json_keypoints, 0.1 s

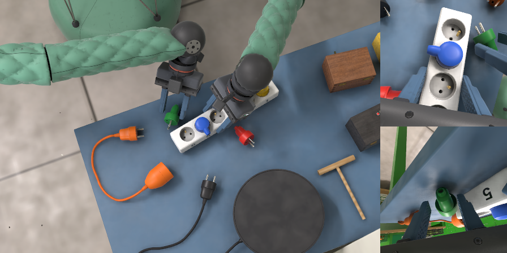R 797 -19 828, 50 -46 -73, 67 74 0, 44. L 862 71 835, 7 -53 -85, -99 -14 0, 54. Camera 1304 -104 2395, -28 7 -96, 39 92 -5
{"right": {"points": [736.4, 35.9, 916.4, 775.1, -42.7, 828.4, 818.2, 5.0, 828.2]}, "left": {"points": [853.4, 134.4, 937.0, 825.2, 66.2, 835.3, 899.0, 76.5, 835.2]}}

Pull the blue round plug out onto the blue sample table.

{"right": {"points": [736.4, 35.8, 916.3, 775.1, -42.9, 828.3, 818.3, 4.9, 828.1]}, "left": {"points": [853.8, 133.8, 936.6, 830.4, 66.7, 834.7, 894.3, 75.7, 834.6]}}
